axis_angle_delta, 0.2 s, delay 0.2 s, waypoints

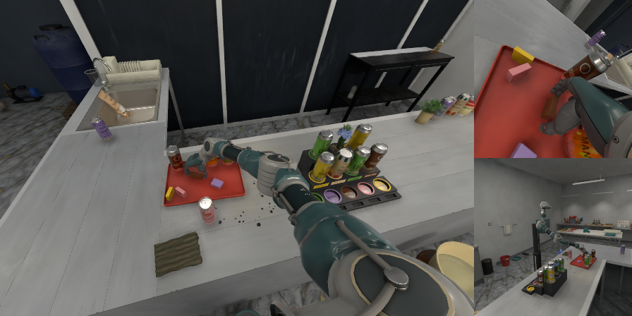R 700 -127 31, 0 0 -100, 67 74 0, 71, tips 15 4 125, 24 90 125, 7 90 125, -10 40 66, -21 39 60. Base. Head -28 46. Camera 127 -41 718, 61 -32 -72, -47 -88 0

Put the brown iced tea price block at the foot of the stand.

position: 0.0 0.0 0.0; gripper: 4.5; thumb: 0.0 1.2 0.0; index: 0.0 -1.6 0.0; middle: 0.0 -1.5 0.0; ring: 0.0 0.0 0.0; little: 0.0 0.0 -0.1
base: 0.0 0.0 0.0
head: -0.1 0.0
